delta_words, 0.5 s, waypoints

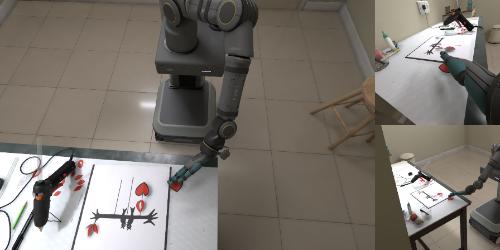R 22 675 99, 10 60 -80, -99 11 -5, 26, tips 46 87 63, 23 121 81, 5 130 84. Camera 1410, -1 90 43, 100 1 0

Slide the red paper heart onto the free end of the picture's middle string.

R left 6 down 3 away 1 cw 1 close 1t500500500i500500500m497499501
